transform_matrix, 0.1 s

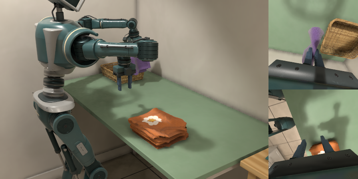R 275 -200 982, 0 0 -100, 100 -1 0, 50. L 603 184 1025, 18 0 -98, 0 100 0, 9. Base. Camera -523 -1552 1579, 50 79 -36, 84 -54 -1
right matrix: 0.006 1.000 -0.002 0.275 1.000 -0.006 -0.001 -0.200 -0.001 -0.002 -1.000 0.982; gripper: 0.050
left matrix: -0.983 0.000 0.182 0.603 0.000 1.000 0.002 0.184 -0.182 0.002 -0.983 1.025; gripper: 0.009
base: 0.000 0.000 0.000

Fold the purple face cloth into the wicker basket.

left matrix: -0.986 0.008 0.165 0.602 0.009 1.000 0.006 0.186 -0.165 0.007 -0.986 1.003; gripper: 0.005
